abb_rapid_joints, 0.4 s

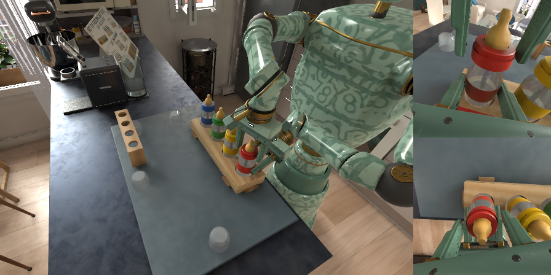R joints 108 -12 -105 51 -102 101 -167, 523 89 142, 1 1 -100, 28 -96 0, 62. L joints 75 26 -102 119 38 -124 146, 515 89 79, 93 10 -34, 10 -99 0, 51. Torso joints 348. Base. Camera 824 386 572, -35 -63 -69, -89 45 3
T_ROB_R: MoveAbsJ [107.8,-12.2,-104.8,50.7,-101.7,100.8,-167.2], vmax, fine, tool0;
T_ROB_R: g_MoveTo 62.3;
T_ROB_L: MoveAbsJ [75.1,25.8,-102.1,119.1,37.6,-123.7,145.7], vmax, fine, tool0;
T_ROB_L: g_MoveTo 50.8;
Set_torso [348.1];
Set_base [0.0,0.0,0.0];

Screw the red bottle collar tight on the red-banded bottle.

T_ROB_R: MoveAbsJ [107.9,-12.7,-105.1,49.9,-101.8,101.2,-167.8], vmax, fine, tool0;
T_ROB_R: g_MoveTo 68.3;
T_ROB_L: MoveAbsJ [75.1,25.8,-102.1,119.1,37.6,-123.8,145.7], vmax, fine, tool0;
T_ROB_L: g_MoveTo 39.1;
Set_base [-0.2,0.1,0.0];
